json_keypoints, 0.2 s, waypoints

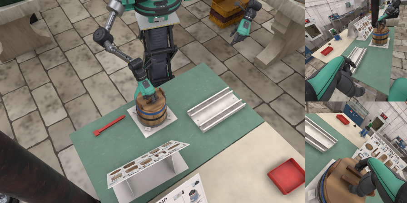R 604 -199 206, 0 0 -100, 94 33 0, 45, tips 17 16 125, 24 76 125, 6 76 125, -10 43 56, -22 42 51. L 375 374 298, -15 -34 -93, -91 42 0, 46, tips 15 -5 124, 15 -88 126, 6 -44 74, -10 -41 65, -21 -39 60. Base. Camera 1325 -324 1287, -53 10 -84, 23 97 -3
{"right": {"points": [604.7, -199.5, 325.5, 573.8, -209.7, 205.6, 634.7, -188.3, 205.5], "thumb": [16.5, 16.1, 124.5], "index": [23.8, 75.8, 125.4], "middle": [6.3, 75.5, 124.9], "ring": [-9.8, 43.1, 55.8], "little": [-22.2, 42.1, 51.1]}, "left": {"points": [393.9, 413.7, 409.8, 345.5, 387.1, 298.3, 405.1, 359.9, 298.2], "thumb": [15.1, -5.3, 124.2], "index": [14.7, -87.8, 125.8], "middle": [6.2, -43.8, 74.2], "ring": [-9.7, -40.7, 65.5], "little": [-21.4, -39.2, 59.6]}, "base": [0.0, 0.0, 0.000]}

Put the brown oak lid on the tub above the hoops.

{"right": {"points": [604.5, -199.6, 326.0, 576.6, -208.9, 206.0, 632.3, -189.2, 206.0], "thumb": [17.2, 16.1, 124.5], "index": [23.8, 76.8, 125.3], "middle": [6.5, 75.6, 124.3], "ring": [-9.9, 42.4, 55.9], "little": [-21.9, 42.1, 51.2]}, "left": {"points": [393.9, 413.8, 409.9, 345.4, 387.2, 298.5, 405.2, 359.9, 298.4], "thumb": [14.8, -5.6, 124.6], "index": [14.7, -88.0, 125.8], "middle": [6.2, -43.8, 74.3], "ring": [-9.8, -40.7, 65.1], "little": [-21.0, -39.3, 59.5]}, "base": [0.0, -0.1, 0.000]}
